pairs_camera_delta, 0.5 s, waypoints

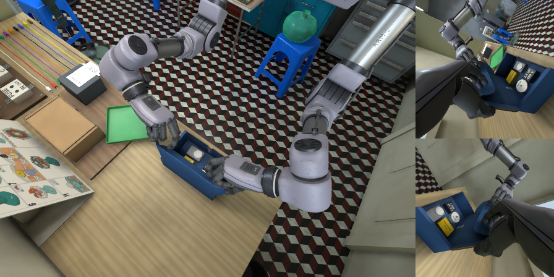R -129 7 577, -5 85 53, 90 26 -34, 49, tips 14 13 125, 23 78 126, 5 76 125, -11 40 66, -27 38 59. L 33 114 536, -54 53 66, 65 76 -7, 50, tips 14 -13 124, 23 -79 126, 5 -78 125, -11 -40 66, -27 -38 59. Base. Camera 1506, 6 -45 -89

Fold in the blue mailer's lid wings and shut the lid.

R: position x=+39 y=+9 z=+3 rotation rx=-4.1 ry=+0.3 rz=-1.2 grip=-9 thumb thumb_x=+2 thumb_y=+5 thumb_z=-1 index index_x=+0 index_y=+0 index_z=+0 middle middle_x=+0 middle_y=+2 middle_z=+0 ring ring_x=+0 ring_y=+0 ring_z=+0 little little_x=+0 little_y=+0 little_z=-1 | L: position x=-20 y=-29 z=+18 rotation rx=-0.4 ry=-3.4 rz=+2.8 grip=-6 thumb thumb_x=+3 thumb_y=-4 thumb_z=+0 index index_x=+0 index_y=+3 index_z=+0 middle middle_x=+0 middle_y=+3 middle_z=+0 ring ring_x=+0 ring_y=+0 ring_z=+0 little little_x=+0 little_y=+0 little_z=+0 | base forward=+0 left=+0 turn_left=+0.0
